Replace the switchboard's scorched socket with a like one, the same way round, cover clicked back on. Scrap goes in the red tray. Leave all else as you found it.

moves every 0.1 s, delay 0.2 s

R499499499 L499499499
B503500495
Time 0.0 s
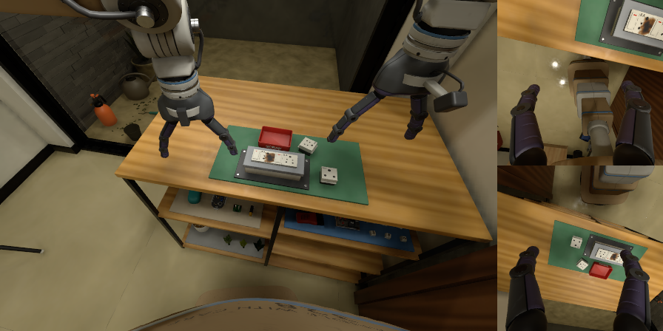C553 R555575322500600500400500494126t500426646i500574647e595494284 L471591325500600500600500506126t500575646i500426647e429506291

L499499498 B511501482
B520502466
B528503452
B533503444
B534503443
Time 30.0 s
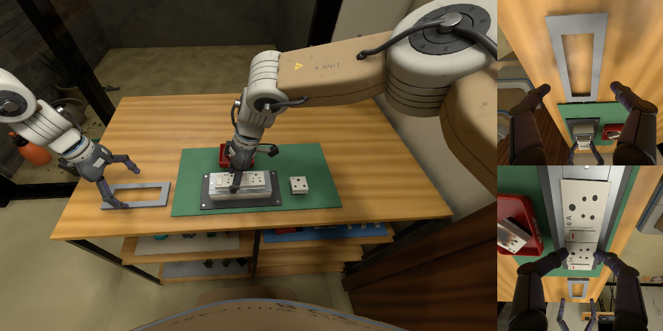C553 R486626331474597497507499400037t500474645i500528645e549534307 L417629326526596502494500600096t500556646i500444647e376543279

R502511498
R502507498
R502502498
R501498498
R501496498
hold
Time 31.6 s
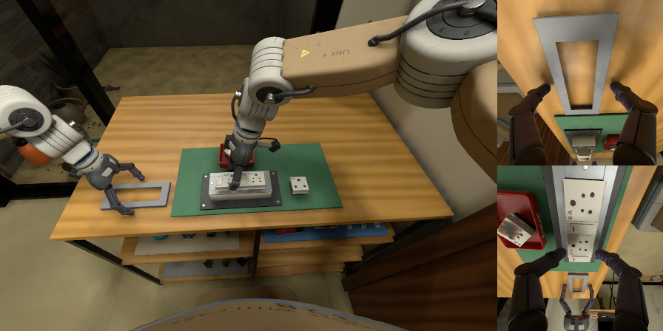C553 R487619330473596497508499400047t500469645i500532646e552530306 L417638325526596501494500600096t500556646i500444647e378548279

R549482501500500506500
R540487500500500504500
R528491500499500503500
R515495500
hold
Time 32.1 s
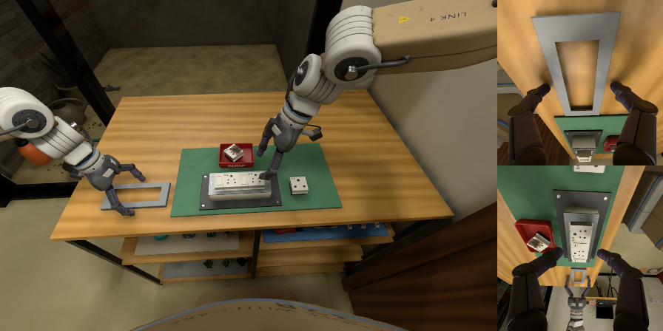C553 R507609331464593498507501400054t500465646i500535647e578522306 L417638325526596501494501600096t500557646i500444646e377548280

hold
Li500501500
hold
hold
Lt500487500i500513500
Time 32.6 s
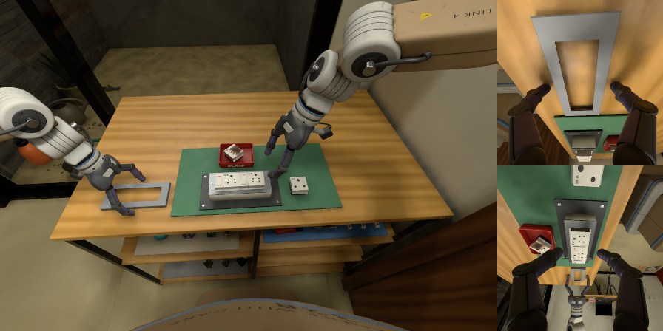C553 R511608332463593497507499400053t500465646i500535647e582522305 L417638325526596501494501600097t500557646i500443646e377548280

Lt500488500
L500500498500500501500t500489500i500513500
Lt500494500i500513500
Li500506501
L501500499t500500501i500510500
Lt500484499i500532495
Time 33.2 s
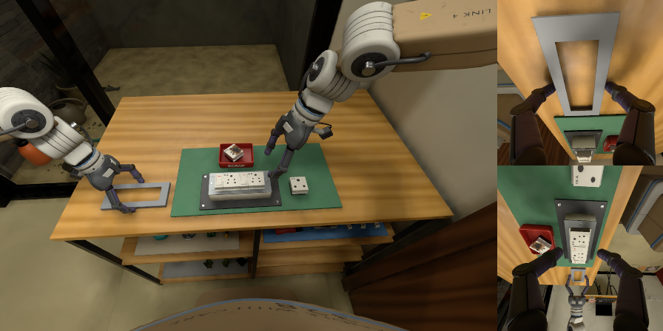C553 R511608332463593497507499400053t500465646i500535647e582522305 L417638325526597501494500600077t500547646i500454646e377548280

Lt500469495i500551484
L501497499t500463491i500555479
L501490499t500458489i500557477
L501483499
L501480499
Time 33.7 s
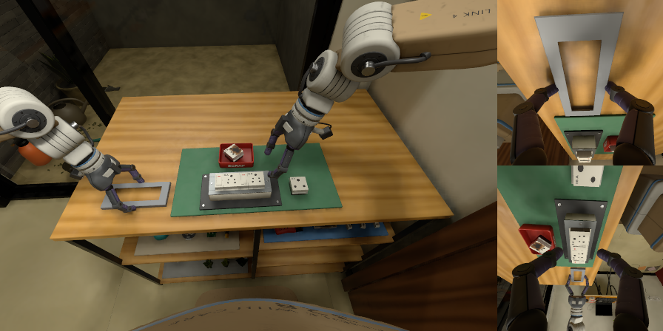C553 R511608332463593497507499400053t500465646i500535647e582522305 L417638325526597501494501600072t500547646i500458646e377548280

L501483499
hold
hold
L501498499
hold
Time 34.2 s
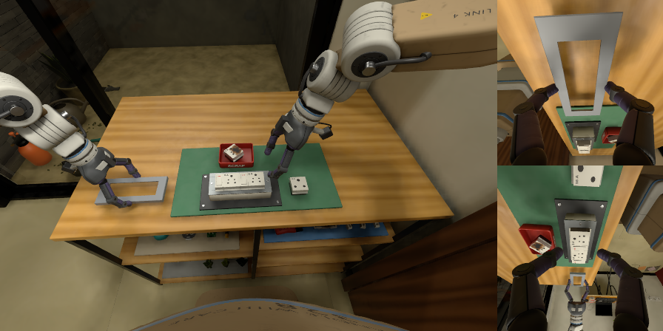C553 R511608332463593497507499400053t500465646i500535647e582522305 L417631325526597501494500600072t500546646i500458646e376545279

L501492499
L501482499
L506471499
L515463499
L529469500500500500500e513480511
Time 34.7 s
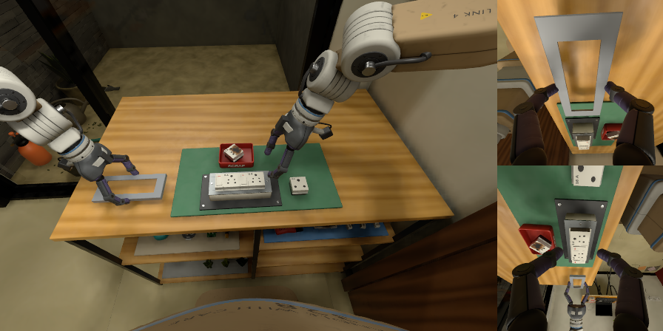C553 R511608332463593497507499400053t500465646i500535647e582522305 L417627325526597501494500600072t500546646i500458646e376543278

L544483501e520484518
L554494501
L556499501
L556499502
L556499501500499500500
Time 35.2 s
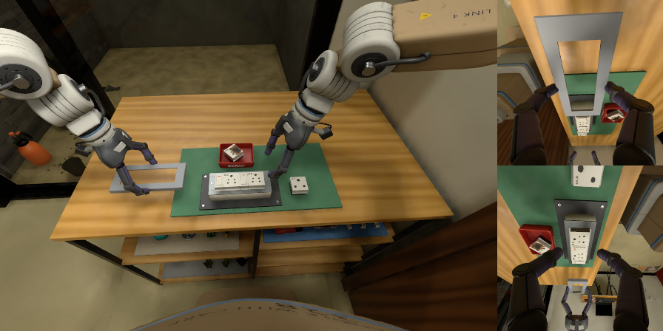C553 R511608332463593497507499400053t500465646i500535647e582522305 L437617327526597502494500600072t500546646i500458646e383536284

L555498501
L555498501
L556498501
L555498502
L553499502
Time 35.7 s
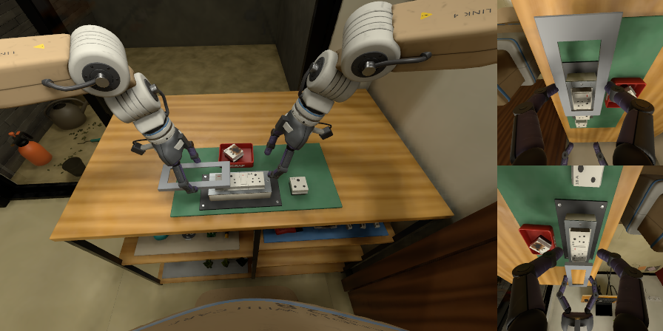C553 R511608332463593497507499400053t500465646i500535647e582522305 L466617328525597501493501600072t500546646i500458646e403537296

L550499501
L538503500
L518510499
L504511499
L499505499
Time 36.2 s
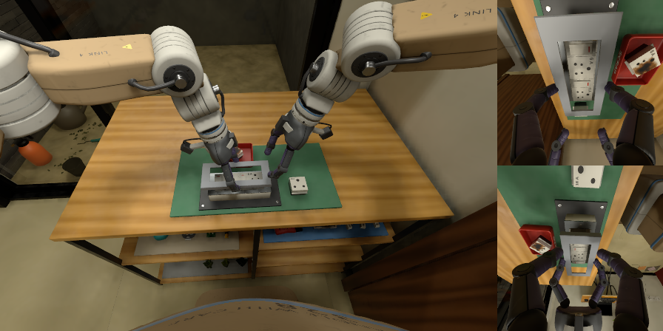C553 R511608332463593497507499400053t500465646i500535647e581522305 L490618330525597501493501600072t500546646i500458646e427538301

L499500499501500500500
hold
hold
hold
L498499498
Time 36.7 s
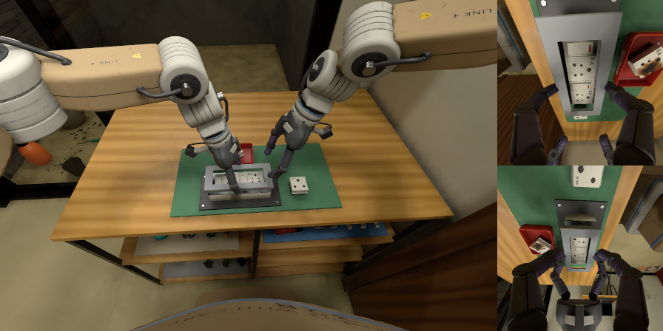C553 R511608332463593497507499400053t500465646i500535647e581522305 L491621330525597502493500600072t500546646i500458646e429540301

L497499498
hold
hold
hold
R491503498 L501503499
R482509498 L502507499
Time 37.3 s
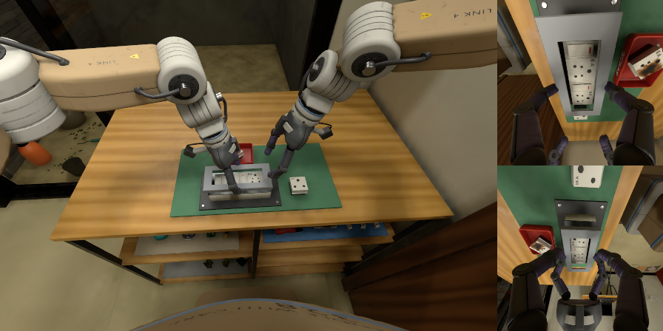C553 R511608332463593497507499400053t500465646i500535647e582522305 L491621330525597502493500600072t500546646i500458646e428540301

R475516498 L501508499
R474521497501500500500 L500506499501500500500
R481522497 L500506499
R492519498 L500505499
R498510499 L500503498
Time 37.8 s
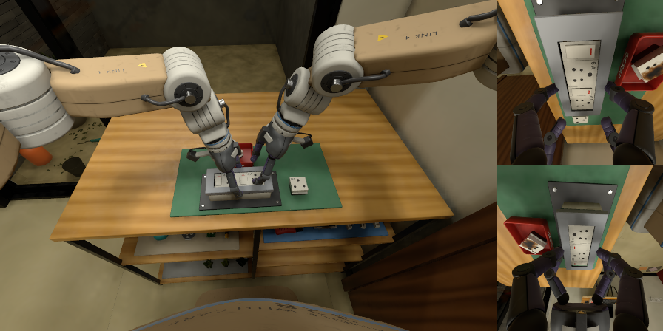C553 R501616331463593497507500400053t500465646i500535647e573527307 L491625330525597503493499600072t500546646i500458646e430542301

hold
hold
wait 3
R499499499
hold
hold
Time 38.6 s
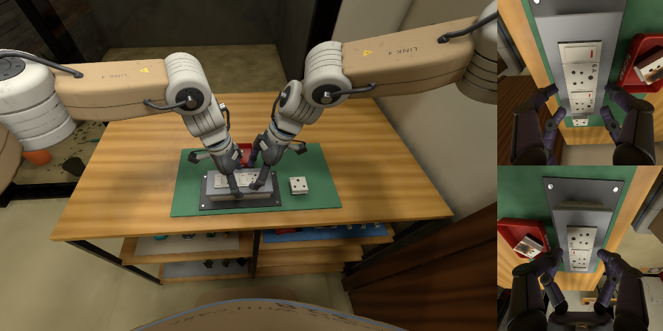C553 R500620331463593497507500400053t500465646i500535647e571531308 L491626330525597503493499600072t500546646i500458646e430543301

R500498498
hold
R500499499
R500505499 L499502499
R500511498 L499505499
R500511498 L499505499
R500508499 L499507498
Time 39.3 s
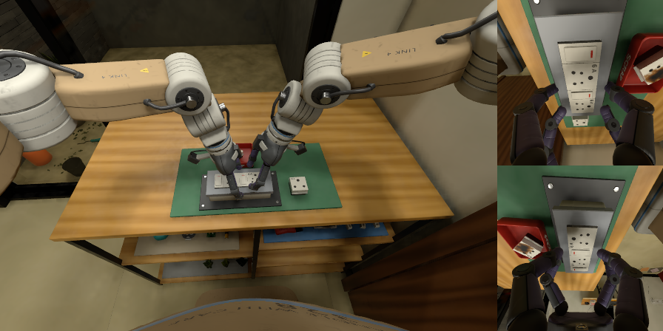C553 R499621331463593497507500400053t500465646i500535647e570531308 L491627330525597503493499600072t500546646i500458646e430544301

R500507499 L499508498
R500508499 L499508498
R500509499
R500510499 Li500557476
R500510499
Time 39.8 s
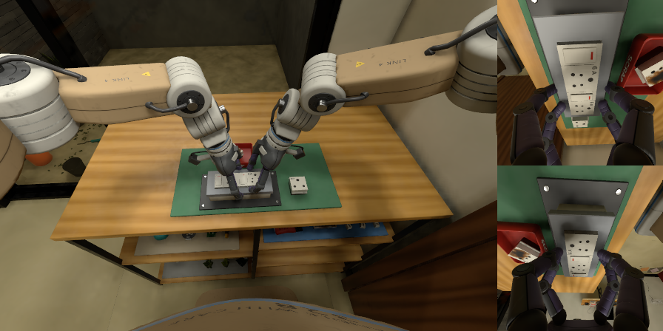C553 R499625332462592497507500400054t500464646i500535646e570534310 L491628331525597503493499600071t500546646i500458646e430545302

Ri500499502
R500504499t500506499i500492501 L499504498
R500498499t500510498i500486499 L499500498
R500491499t500513498i500482498 L499498498
R500485498t500511498i500486498 L499496498
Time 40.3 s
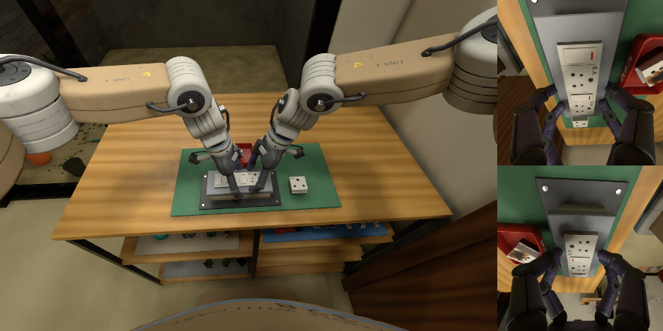C552 R499625332462592496507498400055t500464646i500535645e569535310 L491628331525597503493499600071t500546646i500458646e430545302

R500487498t500494501i500510502
Ri500514503
hold
R500498498i500504501
Ri500501500
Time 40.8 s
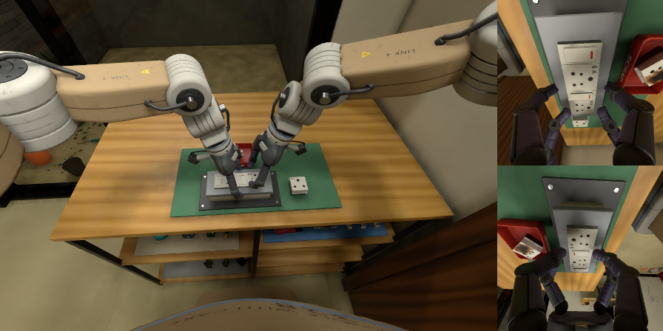C553 R499621331463593497507500400047t500467646i500531646e570531308 L491627330525597502493499600071t500546646i500458646e430544301

R500497498 Lt500469494i500546485
R499488498 L500496499t500489499i500517498
R502478498 Lt500501500i500499500
R514470495e514477494 L500495499t500503500i500497500
R527468491e526475491 L500494499t500505500i500496500
